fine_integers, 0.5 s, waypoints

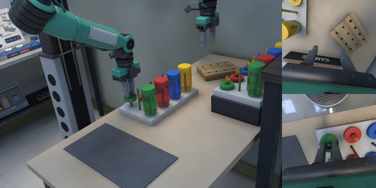R 403 -74 87, 0 0 -100, 8 100 0, 18. L 560 298 196, 0 1 -100, 8 100 1, 60. Base. Camera 1153 -837 626, -60 66 -46, 78 62 -11
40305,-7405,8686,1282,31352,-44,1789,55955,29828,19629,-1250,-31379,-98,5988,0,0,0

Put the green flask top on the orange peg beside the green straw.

40337,-7430,5370,1270,31283,7,0,55956,29817,19630,-1250,-31379,-104,5988,2,-7,-1
